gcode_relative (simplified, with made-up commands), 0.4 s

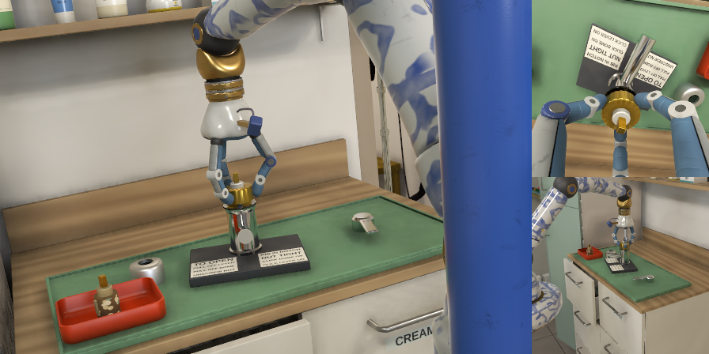R 593 7 1008, 0 0 -100, 50 86 0, 41, tips 0 -28 145, 25 14 145, -25 14 145. Base. Camera -303 412 1278, 86 -44 -25, -48 -87 -12

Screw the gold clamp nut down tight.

G91 G1 X0.6 Y0.3 Z-0.1 A0.0 B0.1 C-28.9 S26.1
